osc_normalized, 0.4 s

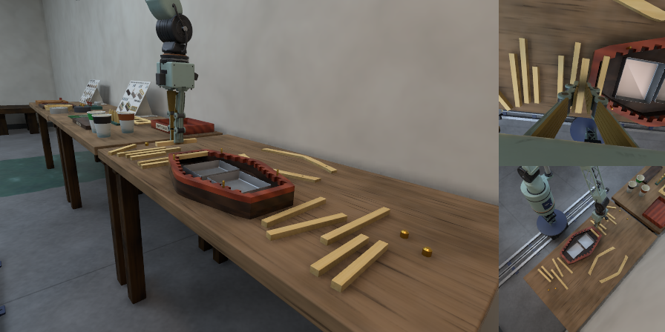R 742 166 112, -1 2 -100, -4 -100 -2, 17. Camera 273 -741 307, 64 71 -29, 75 -66 4

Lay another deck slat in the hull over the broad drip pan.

[0.132, -0.447, -0.042, -0.004, -0.005, -0.034, 1.00]
